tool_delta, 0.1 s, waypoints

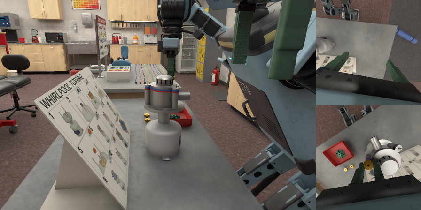R 46 126 678, 0 100 -1, -16 -1 -99, 25. L 124 27 260, 0 100 0, -4 0 -100, 110. Base. Camera 375, 0 32 95, 100 -1 0

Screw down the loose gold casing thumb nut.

R498500500501500594492 L500500500 B500501500
